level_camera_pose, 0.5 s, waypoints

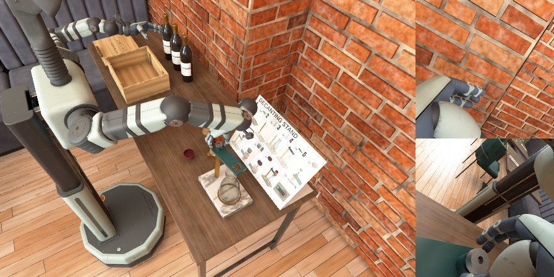R 50 843 647, 2 100 0, -99 2 -10, 39, tips 13 14 104, 20 66 105, 6 65 105, -8 34 55. L -242 691 1176, 81 18 -56, -57 2 -82, 81, tips 13 10 103, 18 -89 104, 3 -89 105, -11 -90 102. Base. Camera 1112, 1 78 63, 100 -1 0
R512711412502600500401502490039t500500500i500500500m500500500r500500500 L440673544581518444443502418081t500500500i500500500m500500500r500500500 B500500500

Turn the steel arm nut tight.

R512710412502600500435502424040t500499500 L439673544
